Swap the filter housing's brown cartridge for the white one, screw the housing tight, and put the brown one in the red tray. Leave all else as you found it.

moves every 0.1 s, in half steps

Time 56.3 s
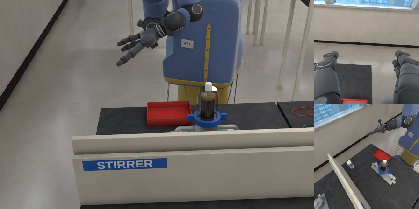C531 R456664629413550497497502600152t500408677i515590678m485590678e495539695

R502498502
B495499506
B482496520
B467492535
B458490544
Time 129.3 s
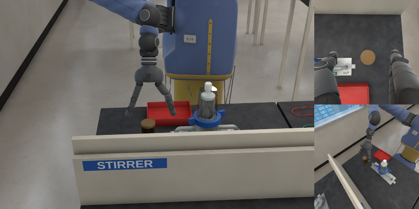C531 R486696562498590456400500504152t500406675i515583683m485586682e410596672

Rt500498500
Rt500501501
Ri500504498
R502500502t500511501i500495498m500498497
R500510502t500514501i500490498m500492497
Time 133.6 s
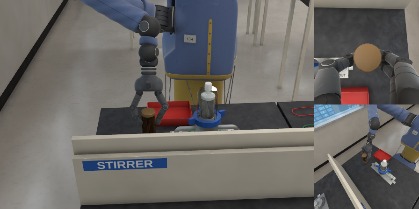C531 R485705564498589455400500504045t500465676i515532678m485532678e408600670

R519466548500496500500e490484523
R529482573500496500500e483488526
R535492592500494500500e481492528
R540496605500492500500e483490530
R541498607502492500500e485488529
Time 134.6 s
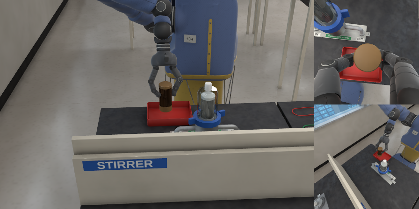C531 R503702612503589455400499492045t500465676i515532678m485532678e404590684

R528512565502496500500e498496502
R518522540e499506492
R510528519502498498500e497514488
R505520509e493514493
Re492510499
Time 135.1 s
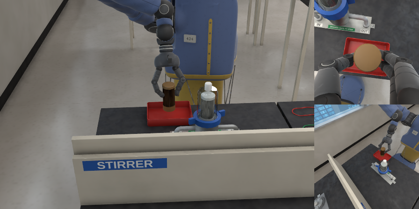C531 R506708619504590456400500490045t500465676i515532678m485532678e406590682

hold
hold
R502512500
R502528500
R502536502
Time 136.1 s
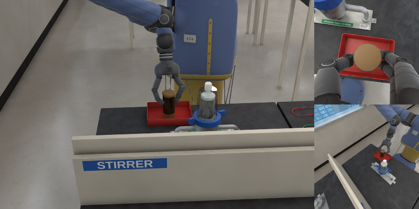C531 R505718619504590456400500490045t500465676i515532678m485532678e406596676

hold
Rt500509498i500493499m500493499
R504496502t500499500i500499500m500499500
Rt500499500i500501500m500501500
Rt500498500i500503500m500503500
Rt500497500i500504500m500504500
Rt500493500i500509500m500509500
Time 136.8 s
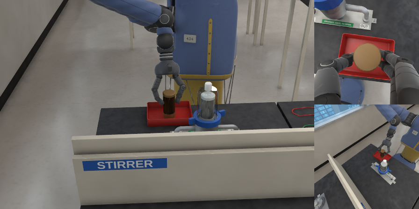C531 R506718620504590456400500490051t500462676i515535678m485535678e406596676

Rt500487500i500515500m500514500
R502490500t500496500i500506500m500506500e497496510
R502470500t500491500i500510500m500509500
R502444502t500486500i500515500m500515500
R502418504t500486500
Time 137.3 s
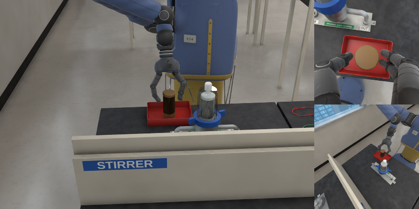C531 R506712620504590456400500490082t500447677i515551678m485551678e405593680

R501402508e488458559
R500396522e489454569
R500400536e485460573
R499410548i500501500
R497426548
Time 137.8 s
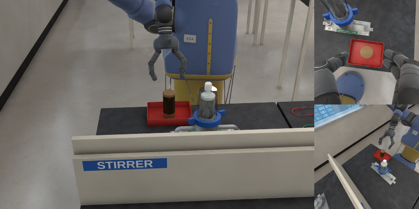C531 R505687626504589455400500490099t500438677i515560678m485560678e403581697

R498448538
R500468524
R503486512
R504494504
hold
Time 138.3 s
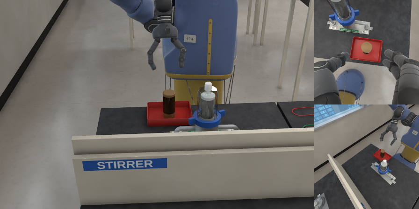C531 R505680632504590456400500490099t500438677i515560678m485560678e401579704

hold
hold
hold
hold
hold
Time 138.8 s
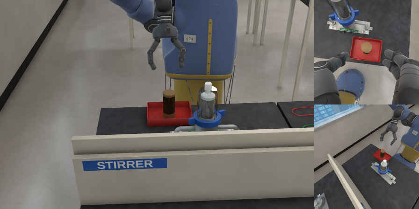C531 R505680632504590456400500490099t500438677i515560678m485560678e401579704

hold
hold
hold
hold
hold
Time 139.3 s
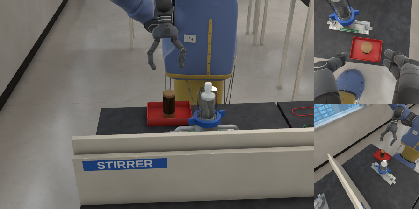C531 R505680632504590456400500490099t500438677i515560678m485560678e401579704

done
